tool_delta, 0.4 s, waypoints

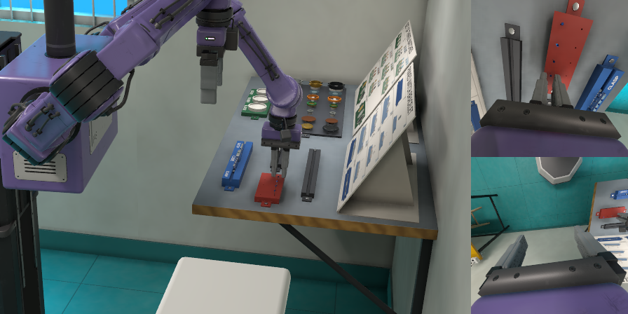R -28 476 1396, 0 100 0, 8 0 100, 94. L 139 828 1797, 0 100 0, -99 0 15, 14. Base. Camera 868, 1 40 91, 100 -3 0

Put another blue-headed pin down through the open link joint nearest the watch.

R500500500 L500500502500500500486 B500500500
